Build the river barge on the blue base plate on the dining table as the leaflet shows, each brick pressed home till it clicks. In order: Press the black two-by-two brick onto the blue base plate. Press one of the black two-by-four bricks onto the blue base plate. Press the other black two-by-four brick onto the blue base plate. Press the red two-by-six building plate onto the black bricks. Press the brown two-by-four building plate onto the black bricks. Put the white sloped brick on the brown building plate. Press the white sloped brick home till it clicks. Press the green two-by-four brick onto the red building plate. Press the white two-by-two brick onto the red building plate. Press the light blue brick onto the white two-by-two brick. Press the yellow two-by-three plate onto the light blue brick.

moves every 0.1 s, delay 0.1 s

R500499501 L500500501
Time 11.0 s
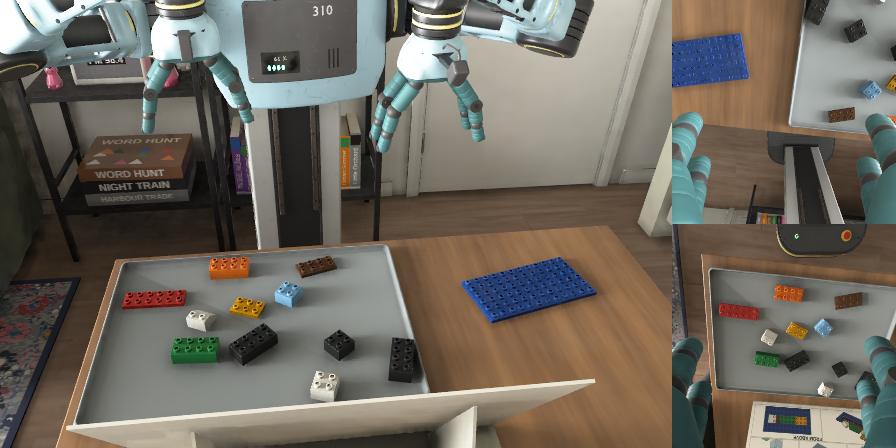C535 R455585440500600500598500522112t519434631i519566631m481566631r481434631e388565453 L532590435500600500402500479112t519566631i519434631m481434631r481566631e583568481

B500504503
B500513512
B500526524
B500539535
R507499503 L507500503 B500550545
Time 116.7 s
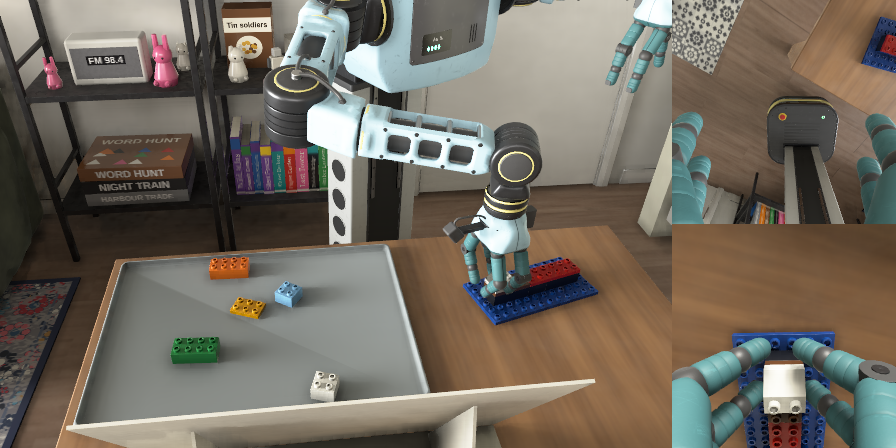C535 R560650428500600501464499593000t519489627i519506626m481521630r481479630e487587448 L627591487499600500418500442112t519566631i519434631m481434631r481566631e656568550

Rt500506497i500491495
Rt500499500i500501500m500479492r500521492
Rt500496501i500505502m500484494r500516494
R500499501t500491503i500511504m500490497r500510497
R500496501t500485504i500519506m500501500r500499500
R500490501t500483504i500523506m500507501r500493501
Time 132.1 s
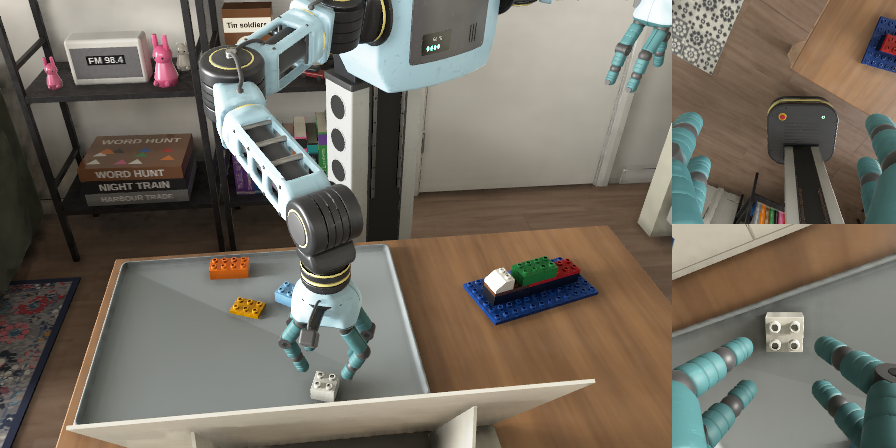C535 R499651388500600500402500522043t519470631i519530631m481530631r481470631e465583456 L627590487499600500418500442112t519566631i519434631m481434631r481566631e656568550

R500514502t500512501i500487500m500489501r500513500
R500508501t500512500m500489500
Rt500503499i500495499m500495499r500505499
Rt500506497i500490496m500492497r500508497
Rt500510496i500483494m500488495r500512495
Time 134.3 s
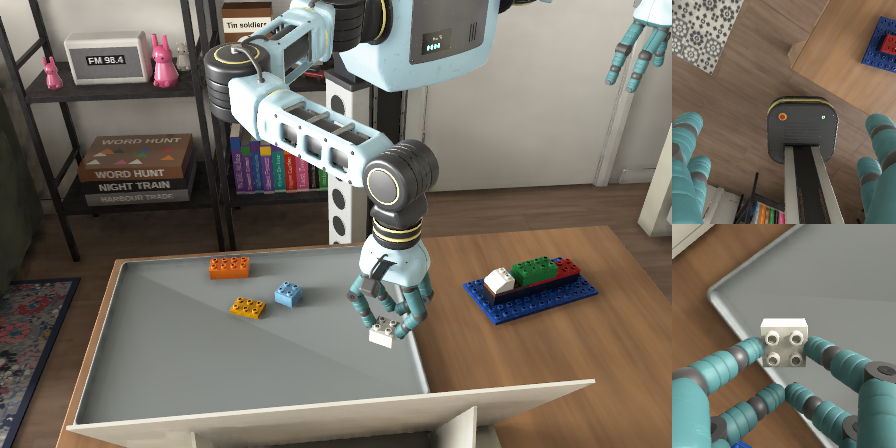C535 R525641402499600500412499547026t519479631i519521631m481507627r481493627e470581453 L627590487499600500418500442112t519566631i519434631m481434631r481566631e656568550

R567493537500517499500
R567494537500517500500e537500486
R566494537500517500500
R566494537500518500500
R566493537500517499500
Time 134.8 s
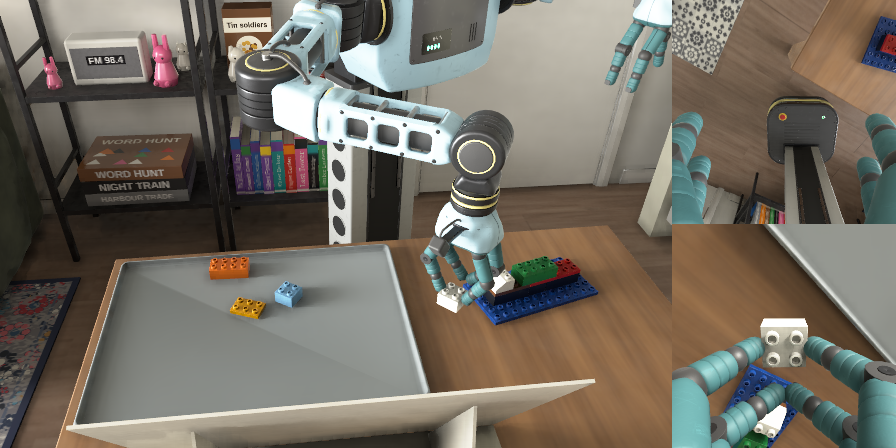C535 R551639416499600500425499566026t519479631i519521631m481507627r481493627e483581448 L627591487500600500418500442112t519566631i519434631m481434631r481566631e656568550

R566494537500517499500
R566494537500517499500
R566494537501518500500
R566494537500518500500
R565494537500517499500
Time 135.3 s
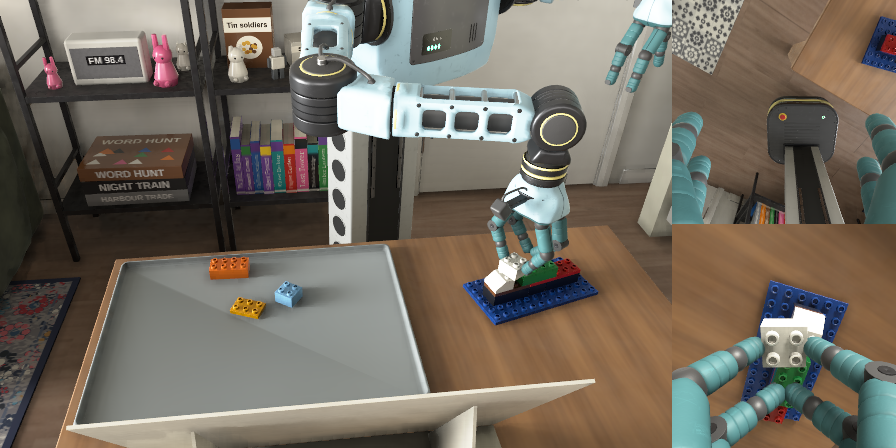C535 R576637430499600501443499582026t519479631i519521631m481507627r481493627e504582446 L627590487500600500418500442112t519566631i519434631m481434631r481566631e656568550

R562497536500517499500
R552508530500515499500
R538520523500513499500
R522528514
R510527507
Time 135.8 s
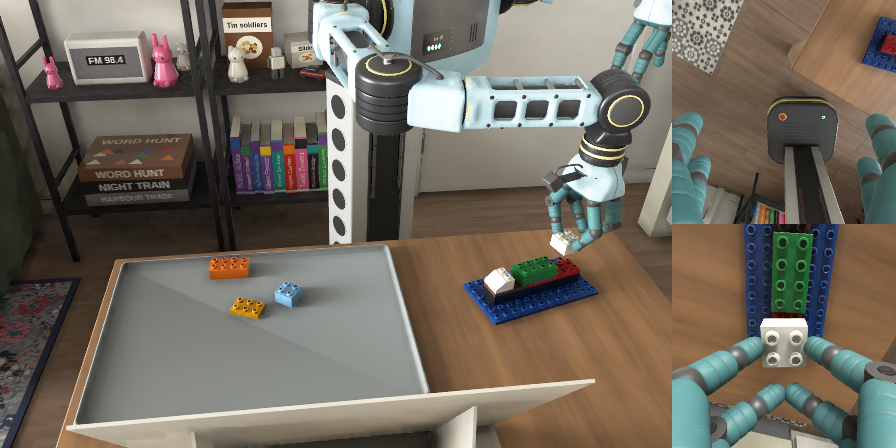C535 R597639442499600501461499592026t519479631i519521631m481507627r481493627e522584450 L627590487499600500418500442112t519566631i519434631m481434631r481566631e656568550

R503520502
hold
hold
R499501501
hold
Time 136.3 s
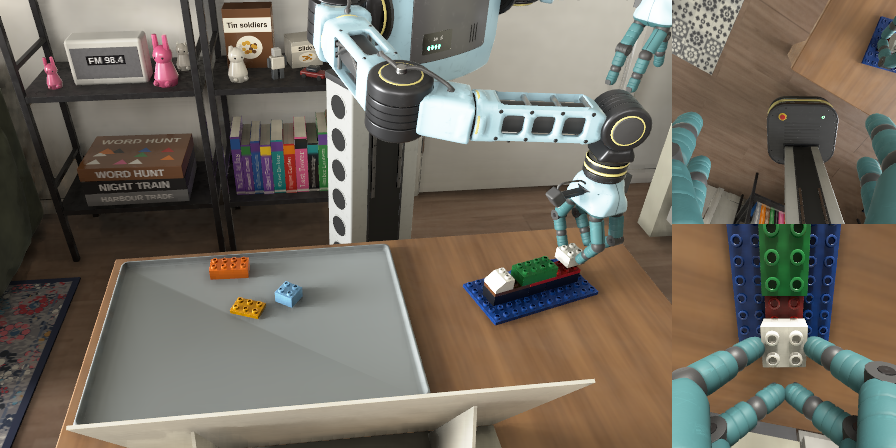C535 R599645443500600501463499593026t519479631i519521631m481507627r481493627e523586451 L627590487499600500418500442112t519566631i519434631m481434631r481566631e656568550

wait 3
R498500500
R498500500500501500500
hold
R498499501
hold
hold
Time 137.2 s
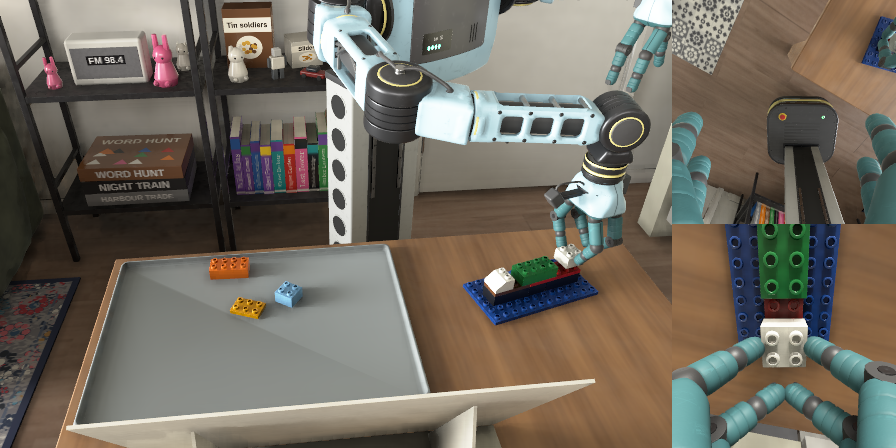C535 R599646443500600501463499593026t519479631i519521631m481507627r481493627e522586451 L627590487499600500418500442112t519566631i519434631m481434631r481566631e656568550

hold
R499501500499500500500
R500503500
R500504500
R500505501
R499505501
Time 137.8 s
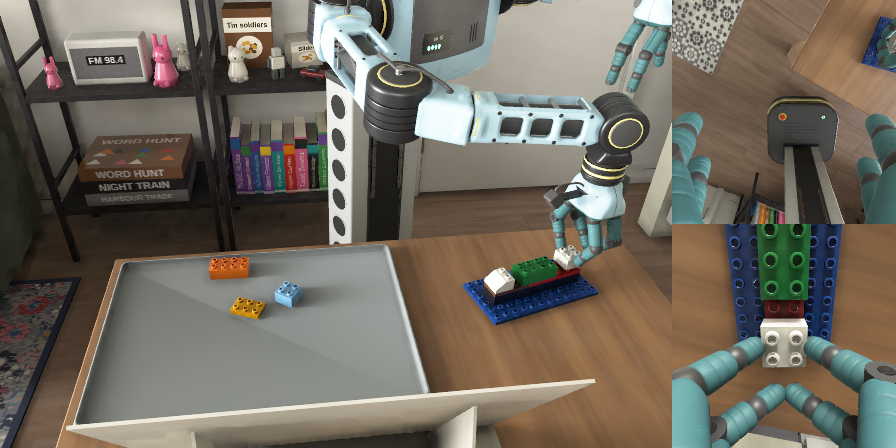C535 R599647442500600500463500593026t519479631i519521631m481507627r481493627e523587451 L627590487499600500418500442112t519566631i519434631m481434631r481566631e656568550

R499505501
hold
hold
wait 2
R500504501t500516494i500473488m500491495r500509495
R500506501500500501500t500520492i500467484m500485492r500515492
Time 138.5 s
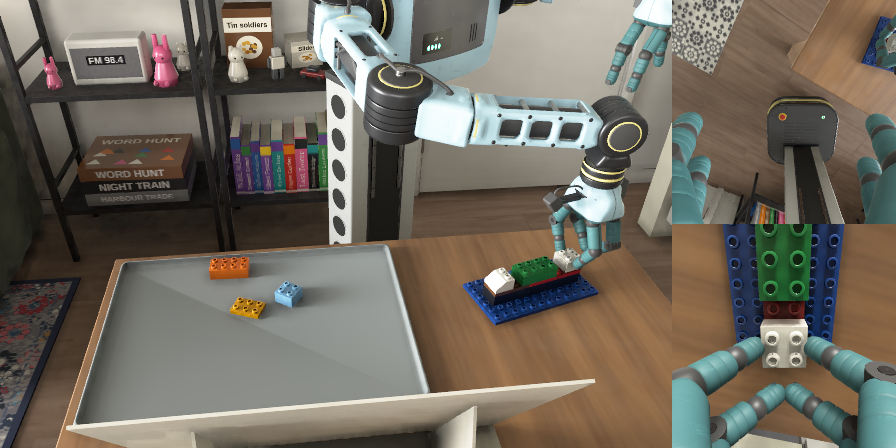C535 R599648442500600500463500593026t519479631i519521631m481507627r481494626e523587451 L627590487499600500418500442112t519566631i519434631m481434631r481566631e656568550

R500508501t500521491i500467483m500485491r500515491
R500509501t500522491i500465482m500484491r500516491
R499508500i500465483
hold
hold
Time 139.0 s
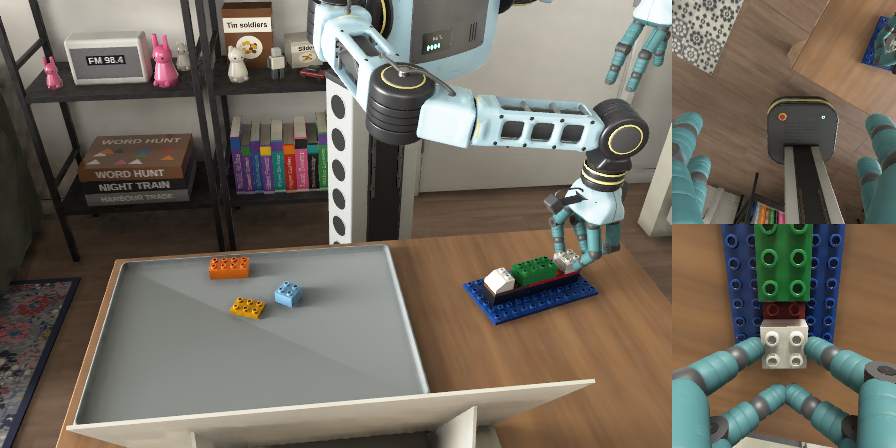C535 R599649442498600500463500593025t519480630i519521631m481506626r481495626e524587451 L627590488499600500418500442112t519566631i519434631m481434631r481566631e656568550

hold
R499503501t500511496i500481493m500492496r500508496
R499500501t500499500i500499500m500499500r500500499
R499499501t500498500i500502500m500502500r500498500
Rt500496500i500504500m500504500r500496500
Rt500491500i500509500m500515502r500485502
R499498501t500491501i500510500m500517504r500482504
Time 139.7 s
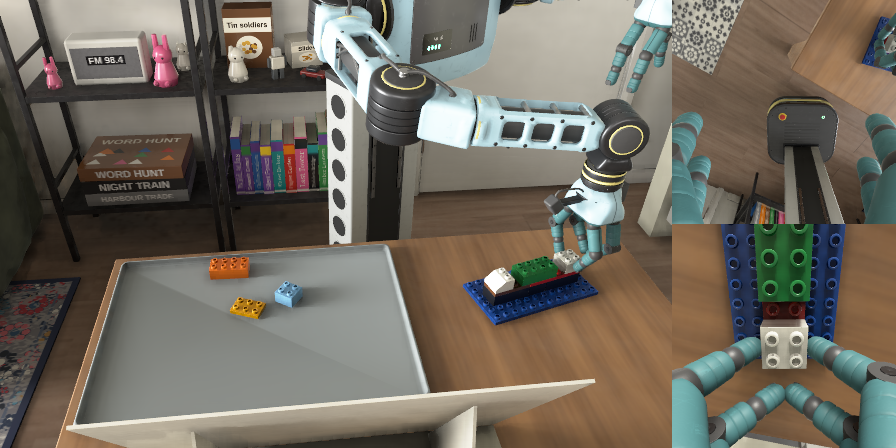C535 R599649442498600500463500593032t519476630i519524631m481509626r481492626e523587451 L627591487499600500418500442112t519566631i519434631m481434631r481566631e656568550

Rt500496501i500505500m500516504r500483504
Ri500501500m500511502r500488503
Rt500501500m500507501
Rr500496501
R500497501
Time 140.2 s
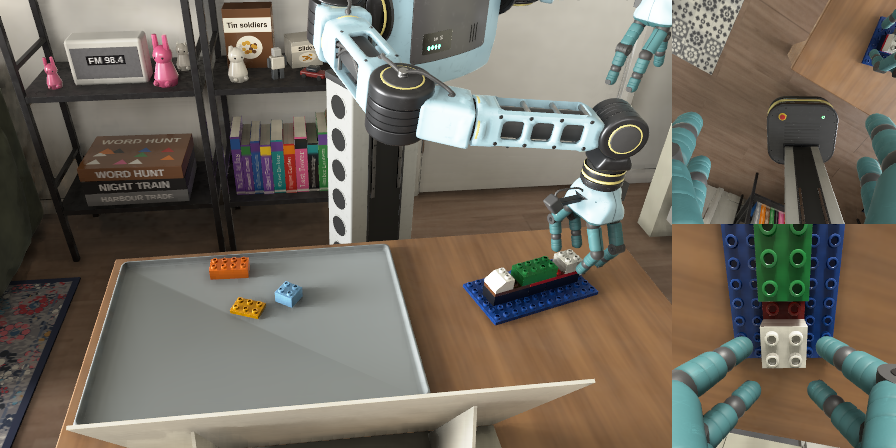C535 R599649442499600500463500593044t519470631i519530631m481527630r481473631e523587451 L627590487499600500418500442112t519566631i519434631m481434631r481566631e656568550

R499487501500499500500r500498500
R496476500500498500500
R481470499500495500500r500499500
R464471498500493500500
R445480496500490500500
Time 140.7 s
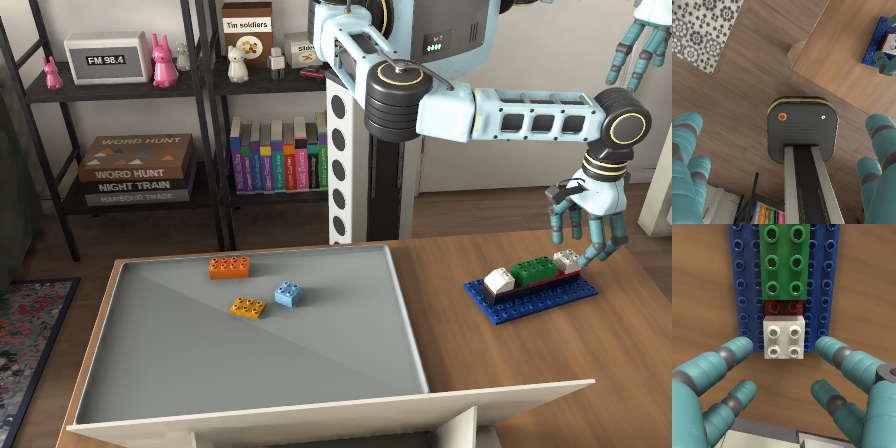C535 R597642442499600500461500592043t519470631i519530631m481529631r481471631e519584449 L627591487499600500418500442112t519566631i519434631m481434631r481566631e656568550

R432489495500489500500
R425497495500488500500e429494494
R422501495500487500500
R422503496501487501500
R421503496501487501500
